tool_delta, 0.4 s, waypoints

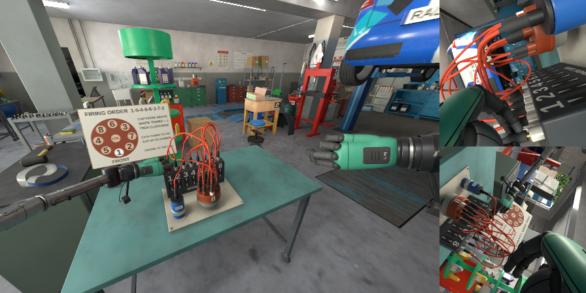R 274 196 358, -16 32 93, -98 5 -18, 24, tips 15 27 124, 23 66 126, 6 67 125, -10 40 66, -21 39 60. L -250 394 596, 20 31 93, -98 15 16, 7, tips 7 -35 123, 22 -56 124, 7 -60 126, -10 -43 56, -22 -42 51. Base. Head 0 22. Camera 1382, 0 44 90, 100 0 0

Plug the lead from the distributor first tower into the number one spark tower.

R500500504500500500501t500500500r500500499l500500500 L513505505499502501493t511469485i499515493m498517491r500501500l500500500 B500500500
